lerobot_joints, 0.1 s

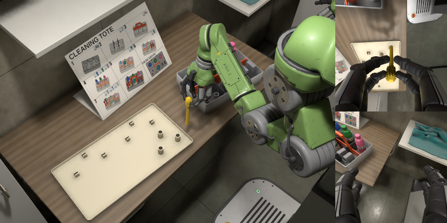R joints 79 -21 49 90 107 -141 62, 326 -489 260, 73 15 -67, 36 -92 18, 126, tips 18 -74 147, 18 74 147, -18 74 147, -18 -74 147. L joints -21 -40 88 61 43 -146 63, 410 139 210, 4 26 -97, -98 18 1, 6, tips 18 12 145, 18 -10 144, -18 -16 146, -18 17 146. Torso joints 835. Base. Camera -79 778 1204, 41 -43 -80, -73 -68 -1
{"right_j1.pos": 79.3, "right_j2.pos": -21.3, "right_j3.pos": 49.5, "right_j4.pos": 90.5, "right_j5.pos": 107.0, "right_j6.pos": -141.2, "right_j7.pos": 62.2, "right_grip.pos": 100, "right_thumb_x.pos": 18.4, "right_thumb_y.pos": -73.8, "right_thumb_z.pos": 146.7, "right_index_x.pos": 18.4, "right_index_y.pos": 73.7, "right_index_z.pos": 146.7, "right_middle_x.pos": -18.4, "right_middle_y.pos": 73.7, "right_middle_z.pos": 146.7, "right_ring_x.pos": -18.4, "right_ring_y.pos": -73.7, "right_ring_z.pos": 146.7, "left_j1.pos": -21.0, "left_j2.pos": -39.7, "left_j3.pos": 87.8, "left_j4.pos": 61.1, "left_j5.pos": 42.6, "left_j6.pos": -145.8, "left_j7.pos": 63.4, "left_grip.pos": 5, "left_thumb_x.pos": 18.3, "left_thumb_y.pos": 11.9, "left_thumb_z.pos": 144.7, "left_index_x.pos": 18.4, "left_index_y.pos": -10.0, "left_index_z.pos": 143.9, "left_middle_x.pos": -18.4, "left_middle_y.pos": -16.0, "left_middle_z.pos": 146.2, "left_ring_x.pos": -18.4, "left_ring_y.pos": 16.8, "left_ring_z.pos": 146.0, "t1.pos": 835.1, "forward.pos": 0.0, "left.pos": 0.0, "turn_left.pos": 0.0}

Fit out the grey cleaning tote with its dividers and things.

{"right_j1.pos": 79.3, "right_j2.pos": -21.2, "right_j3.pos": 49.2, "right_j4.pos": 90.5, "right_j5.pos": 106.8, "right_j6.pos": -141.0, "right_j7.pos": 61.9, "right_grip.pos": 100, "right_thumb_x.pos": 18.4, "right_thumb_y.pos": -73.8, "right_thumb_z.pos": 146.7, "right_index_x.pos": 18.4, "right_index_y.pos": 73.6, "right_index_z.pos": 146.7, "right_middle_x.pos": -18.4, "right_middle_y.pos": 73.6, "right_middle_z.pos": 146.7, "right_ring_x.pos": -18.4, "right_ring_y.pos": -73.6, "right_ring_z.pos": 146.7, "left_j1.pos": -27.9, "left_j2.pos": -38.4, "left_j3.pos": 89.1, "left_j4.pos": 60.1, "left_j5.pos": 47.2, "left_j6.pos": -150.9, "left_j7.pos": 65.2, "left_grip.pos": 5, "left_thumb_x.pos": 18.3, "left_thumb_y.pos": 12.4, "left_thumb_z.pos": 144.6, "left_index_x.pos": 18.4, "left_index_y.pos": -10.4, "left_index_z.pos": 143.8, "left_middle_x.pos": -18.4, "left_middle_y.pos": -9.4, "left_middle_z.pos": 143.9, "left_ring_x.pos": -18.4, "left_ring_y.pos": 10.7, "left_ring_z.pos": 143.8, "t1.pos": 836.8, "forward.pos": 0.1, "left.pos": -0.1, "turn_left.pos": 0.0}
